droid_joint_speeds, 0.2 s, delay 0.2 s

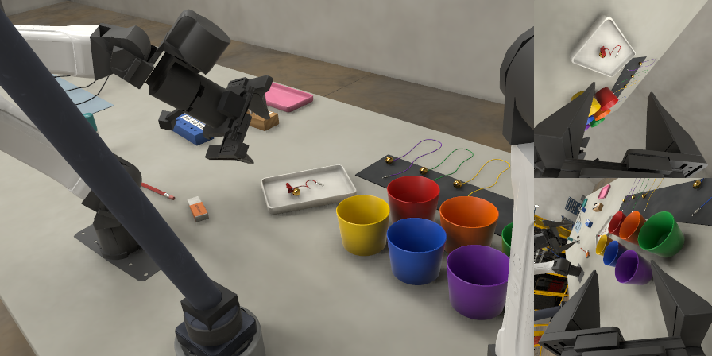R joints -49 -2 150 79 30 81, 252 -264 116, 42 84 -34, 57 -54 -62, 75. L joints 44 -45 145 34 102 -51, 275 188 125, 65 -34 -68, 75 13 65, 75. Camera -243 -375 500, 59 63 -51, 67 -73 -12

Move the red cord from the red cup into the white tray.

done
